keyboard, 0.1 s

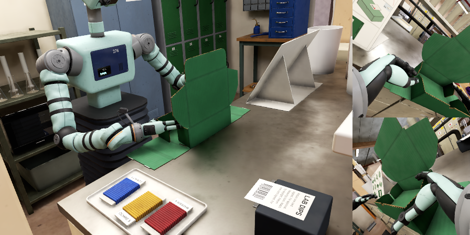R -57 389 886, 57 13 81, 82 -11 -56, 81, tips 13 -28 92, 18 105 94, 8 107 93. L 104 363 1098, -39 20 -90, -91 -24 34, 9, tips 13 -31 105, 18 -48 106, 2 -57 108. Base. Camera 456, -4 39 92, 100 9 0

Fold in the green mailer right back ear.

L> d12 f9 w16 i1 l3 x2
